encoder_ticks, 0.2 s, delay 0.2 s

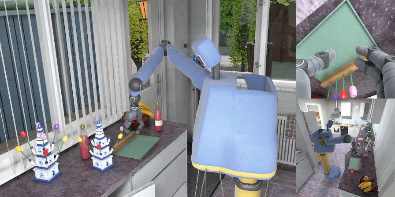R joints 123 39 -129 129 -67 1 134, 630 -243 1104, 13 -10 -99, 78 63 4, 39, tips 0 -32 176, 15 30 178, -15 30 178. Torso joints 816. Base. Camera -46 1626 1950, 27 -92 -29, -96 -27 -5
3450,2496,584,3516,1288,2064,3577,39,0,-32,176,15,30,178,-15,30,178,816,0,0,2048

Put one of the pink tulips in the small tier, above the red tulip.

3460,2544,570,3356,1274,2184,3503,39,0,-32,177,15,30,178,-15,30,178,816,0,0,2048
